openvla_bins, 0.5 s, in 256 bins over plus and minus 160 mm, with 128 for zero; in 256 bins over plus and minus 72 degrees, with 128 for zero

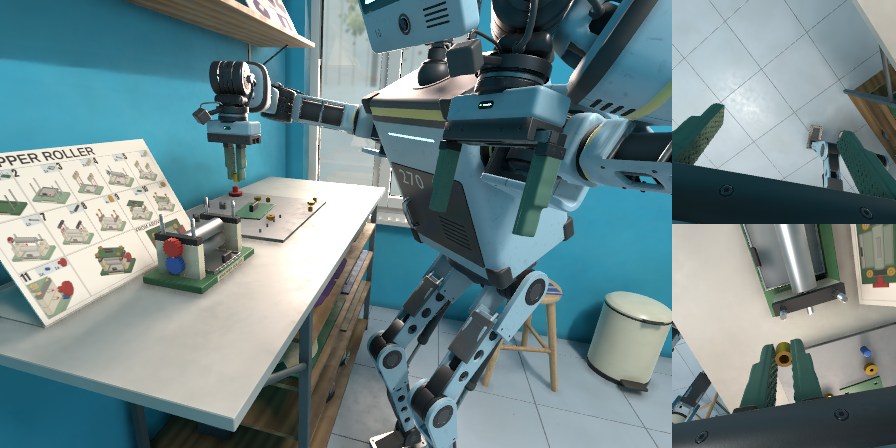R -233 -116 833, -3 95 33, -94 -14 30, 15. L 153 -14 386, -18 97 16, -42 -23 88, 110. Base. Camera 370, 4 -95 -32

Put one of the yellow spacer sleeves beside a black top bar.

122 136 121 128 124 126 0 128 128 128 128 128 128 255 128 128 128
